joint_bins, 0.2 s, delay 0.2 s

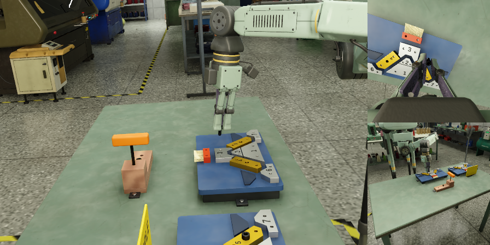R joints -84 109 77 128 -106 -85 -65, 600 106 102, 12 3 -99, 32 -95 1, 10. Torso joints 602. Base. Camera 632 1030 446, 6 -94 -34, -100 -4 -7

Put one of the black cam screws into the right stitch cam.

124 127 127 132 127 127 127 0 128 128 128 128
